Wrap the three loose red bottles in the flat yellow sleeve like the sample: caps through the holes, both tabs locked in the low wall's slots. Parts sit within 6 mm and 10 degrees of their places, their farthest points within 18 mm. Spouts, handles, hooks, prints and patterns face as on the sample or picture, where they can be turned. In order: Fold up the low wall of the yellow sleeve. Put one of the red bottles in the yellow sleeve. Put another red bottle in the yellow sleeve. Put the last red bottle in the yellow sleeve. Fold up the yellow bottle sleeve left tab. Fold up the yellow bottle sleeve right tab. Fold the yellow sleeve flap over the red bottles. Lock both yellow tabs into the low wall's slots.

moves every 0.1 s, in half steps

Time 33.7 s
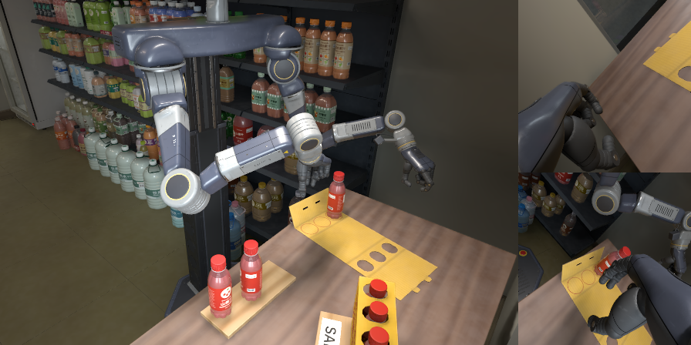C529 R530630463501600500543500590050t515514624i523579625m507580625r490540566l479540559e456611429 L628655503508599485452517586021t516479607i517427607m506457574r490460566l478461560e544636553

R424500406499520502500e414512487
R425500409501520503500e420512497
R426502407501522503500e424512503
R424504406499522502500e429508505
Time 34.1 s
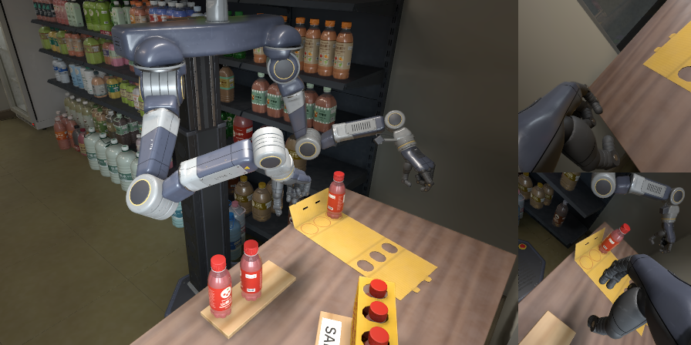C529 R514630442500600501557500582050t515514624i523579625m507580625r490540566l479539560e437614428 L627655503508599485452517586021t516479607i517427607m506457574r490460566l478461560e544636553

R426506407499522502500e435506508
R427506409500520500500e441504508
R433510416498518499500e452502509
R442510430497516501500e462498507
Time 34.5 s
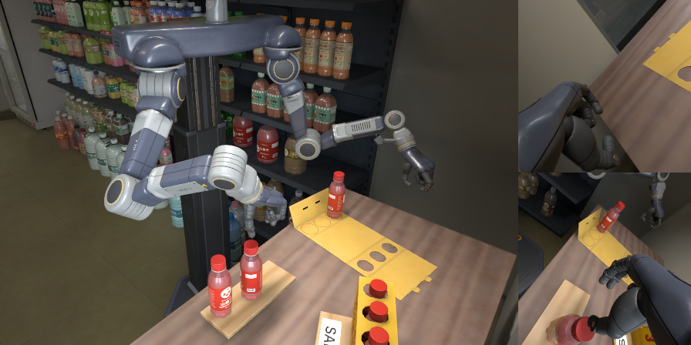C529 R499632423500600500569499572050t515514624i523579625m507580625r490540566l479539560e424616431 L627655503508599485452517586021t516479607i517427607m506457574r490460566l478461560e544637553

R458508448499512502500e474494504
R473504468500508500500e479490497
R487502485500504500500e486490496
hold
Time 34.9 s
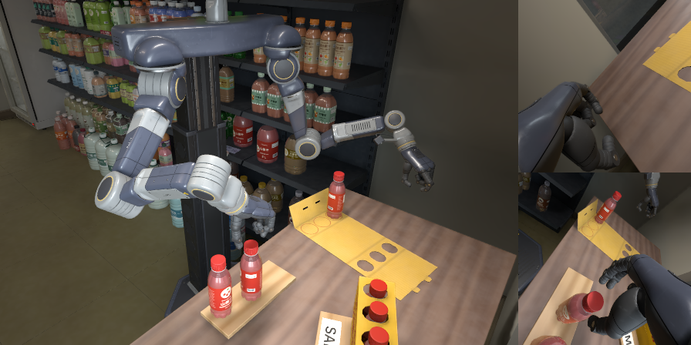C529 R494633416500600501573499569050t515514624i523579625m507580625r490540566l479539560e418614431 L627655503508599485452517586021t516479607i517427607m506457574r490460566l478461560e544636553

hold
hold
hold
hold
R500500504
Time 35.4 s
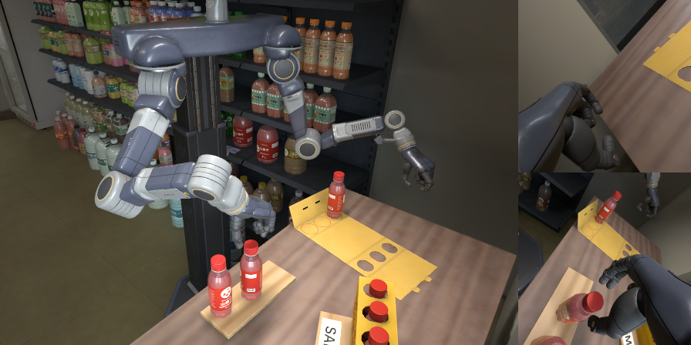C529 R494633416500600501573500569050t515514624i523579625m507580625r490540566l479539560e418614431 L627655503508599485452517586021t516479607i517427607m506457574r490460566l478461560e544636553

hold
hold
hold
R499510502t500505500i500495500m500495500
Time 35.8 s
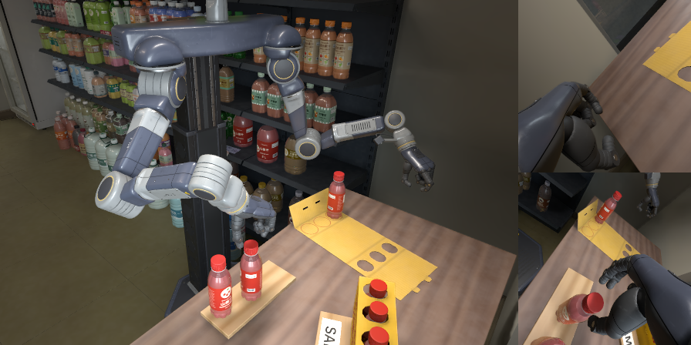C529 R494634417500600501573500569050t515514625i523579625m507579625r490540566l479539560e419614431 L627655503508599485452517586021t516479607i517427607m506457574r490460566l478461560e544636553

R497520503498502499500
R497526503t500505500i500495500m500495500
R497528503t500504500i500495500m500495500
R497522501t500504500i500495500m500495500
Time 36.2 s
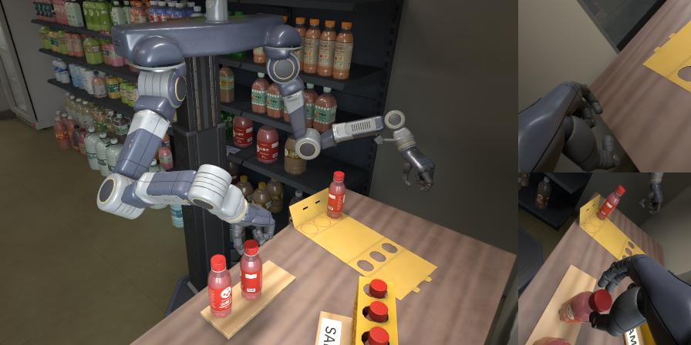C529 R494640417500600500573500568037t515520625i523572625m506572625r490540566l479539560e418617434 L627655503508599485452517586021t516479607i517427607m506457574r490460566l478461560e544636553

R499512502t500504500i500495500m500495500
R499506502t500505500i500495500m500495500
Rt500505500i500495500m500495500
Rt500505500i500495500m500494500
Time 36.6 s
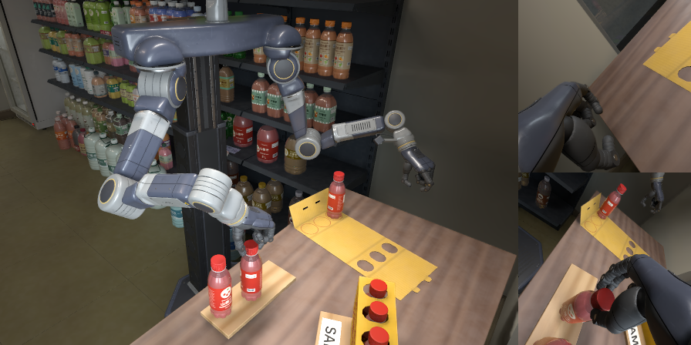C529 R494641417500600500573500568027t515524625i523566626m507567626r490540566l479539560e418618435 L627655503508599485452517586021t516479607i517427607m506457574r490460566l478461560e544636553

Rt499500500i500494500m500500499
Rt500507498i500497499m500497498
Rt501519495i499493498m499492497r500500497l501501498
Rt502523494i499492497m499490497
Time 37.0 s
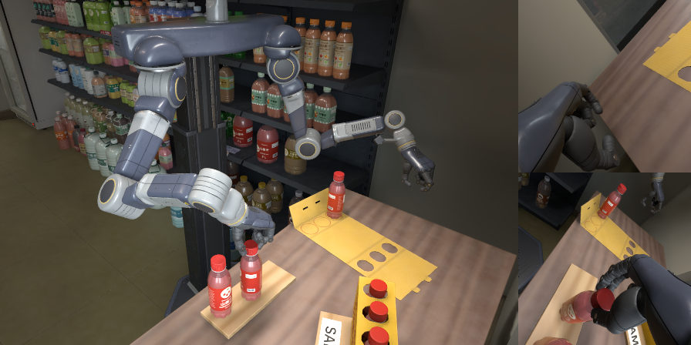C529 R494641417500600500573500568024t515526624i524564626m506566625r490540565l479539559e418618435 L627655503508599485452517586021t516479607i517427607m506457574r490460566l478461560e544636553

Rt502521494r500500497l501500497
Ri499490497m500489496r500500497l500500497
R499496502t502520494r500500497
R500484504i498490497r500500497l500500498
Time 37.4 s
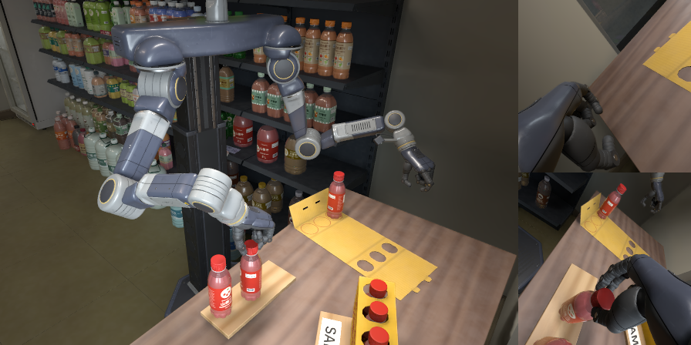C529 R494641417500600500573500568023t516527624i524564625m506566625r490540561l479540555e418618435 L627655503508599485452517586021t516479607i517427607m506457574r490460566l478461560e544636553

R504474511500502500500r500500497l501501498
R520478529500508500500t502523493i498489497m500488496l501501498
R536486552500514500500t502524492i498488496r500501497l500501498
R550492573500520500500t502527490i498487495m499486494l500500498e516520514
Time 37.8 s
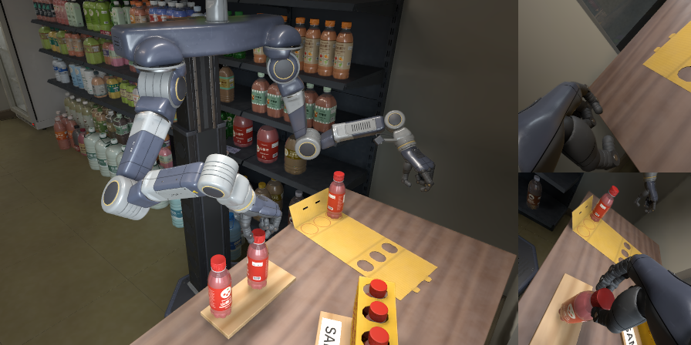C529 R499637425500600500578500562023t516527624i524564625m507566626r490541558l479541553e420619435 L627655503508599485452517586021t516479607i517427607m506457574r490460566l478461560e544636553

R561496587500526500500t503528490i498486495l500501498e521522516
R568498597500528500500r500501499l500501499e531524519
R571498600500530500500e541522516
R572496603500530500500e547518513
